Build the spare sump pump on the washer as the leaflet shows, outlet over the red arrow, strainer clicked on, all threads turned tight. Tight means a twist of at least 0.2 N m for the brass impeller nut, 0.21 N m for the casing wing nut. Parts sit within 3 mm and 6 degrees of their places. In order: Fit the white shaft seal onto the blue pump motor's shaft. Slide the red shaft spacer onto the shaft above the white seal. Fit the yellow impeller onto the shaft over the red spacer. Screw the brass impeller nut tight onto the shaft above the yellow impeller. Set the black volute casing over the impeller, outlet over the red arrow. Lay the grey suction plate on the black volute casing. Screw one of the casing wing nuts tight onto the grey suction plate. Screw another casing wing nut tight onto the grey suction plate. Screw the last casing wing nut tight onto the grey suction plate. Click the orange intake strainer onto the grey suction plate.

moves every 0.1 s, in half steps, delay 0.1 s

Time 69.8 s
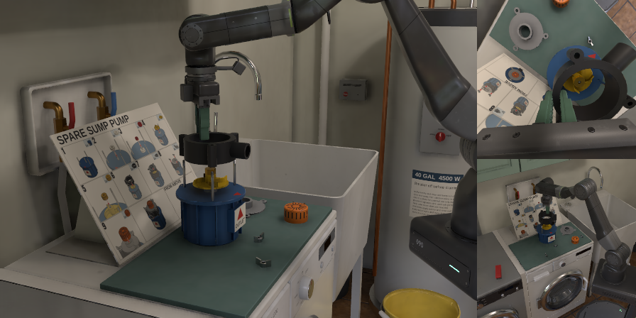C516 R476577570500600500537500407011e561491545

R504516498
R503516499
R503522499
R504532498
R502536497
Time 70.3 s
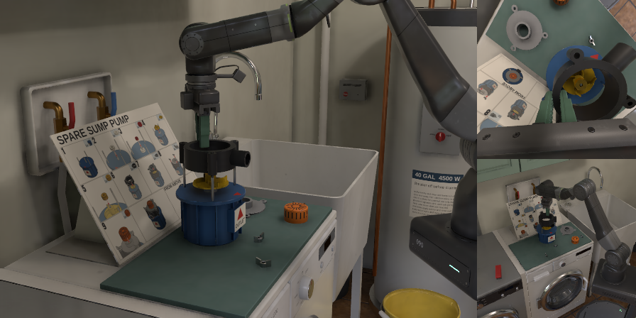C516 R476582570500600500537500407011e560492545

R501536498
R503536499
R504536498
R504526498
R503516499
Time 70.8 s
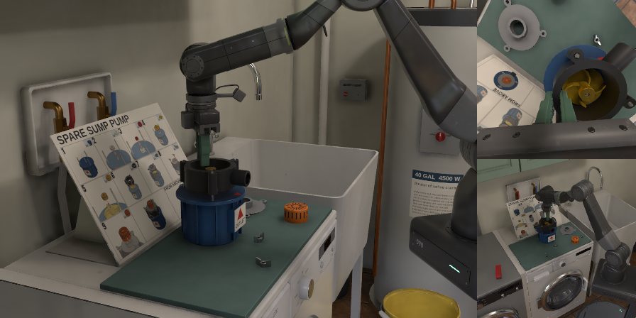C516 R476593570500600500537500407011e556495546

hold
hold
hold
R502498497
R502498497499500502510
hold
